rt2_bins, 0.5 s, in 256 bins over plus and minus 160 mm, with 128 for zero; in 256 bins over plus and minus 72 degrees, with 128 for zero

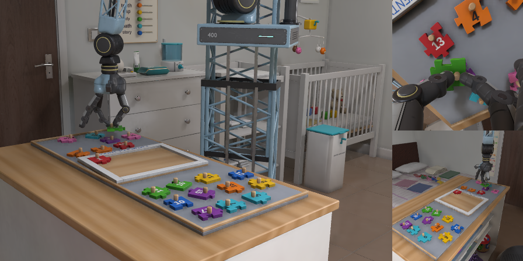R 424 -363 93, -1 0 -100, 36 -93 0, 6, tips 0 -17 175, 30 99 175, 0 13 178, -30 99 175. Base. Camera 1973 452 480, -93 -29 -24, -30 95 1

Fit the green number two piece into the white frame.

0 193 163 128 128 128 77 255 128 128 128 128 125 129 128 128 128 128 127 128 128 128 128
